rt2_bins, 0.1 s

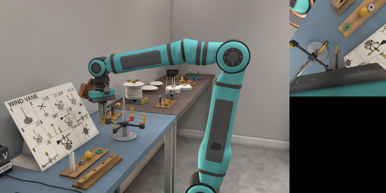R 508 98 946, 0 1 -100, 41 91 1, 4. Camera -247 1070 1340, 47 -85 -24, -88 -48 -1

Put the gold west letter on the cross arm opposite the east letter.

0 138 110 131 127 128 148 254
